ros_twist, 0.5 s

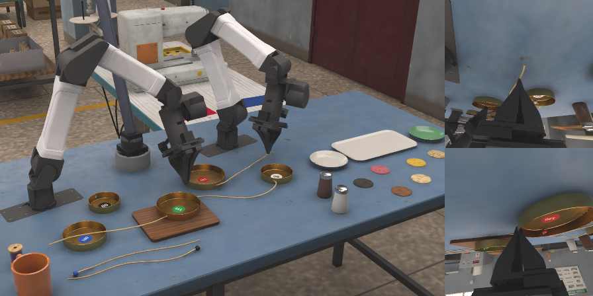R 198 47 20, 59 -1 -81, -1 100 -2, 2. L 206 340 29, 13 -35 -93, 94 33 0, 0. Camera 1367 -749 782, -71 56 -43, 61 79 1

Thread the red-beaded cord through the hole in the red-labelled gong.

right_twist: {linear: {x: -0.022, y: 0.033, z: -0.003}, angular: {x: -0.01, y: -0.03, z: -0.59}}
right_gripper: {position: 0.000}
left_twist: {linear: {x: -0.011, y: -0.017, z: -0.011}, angular: {x: -0.06, y: -0.02, z: 0.14}}
left_gripper: {position: 0.000}
